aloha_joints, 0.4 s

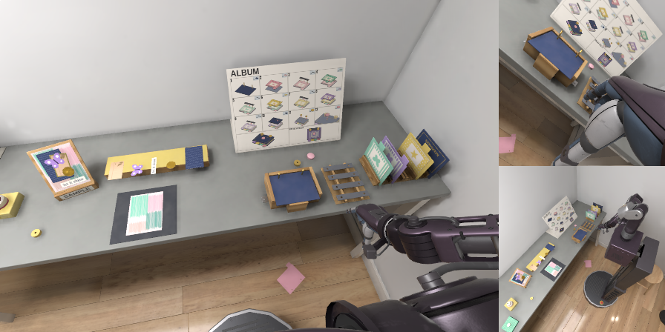R joints 0 91 -62 125 -15 -37 106, 288 -346 973, 0 0 -100, 100 -7 0, 60, tips 12 -10 103, 13 88 104, 5 36 63, -8 33 55, -17 33 50. Torso joints 865. Base. Camera 121 -22 1576, 57 -14 -81, -24 -97 0
[-0.005, 1.596, -1.079, 2.182, -0.261, -0.648, 1.854, 0.75, 0.012, -0.010, 0.103, 0.013, 0.088, 0.104, 0.005, 0.036, 0.063, -0.008, 0.033, 0.055, -0.017, 0.033, 0.050, 0.865, 0.000, 0.000, 0.000]

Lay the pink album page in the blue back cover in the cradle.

[0.011, 1.609, -1.092, 2.195, -0.256, -0.649, 1.855, 0.75, 0.012, -0.010, 0.103, 0.014, 0.089, 0.104, 0.005, 0.036, 0.062, -0.008, 0.034, 0.055, -0.017, 0.033, 0.050, 0.837, 0.000, 0.000, 0.000]
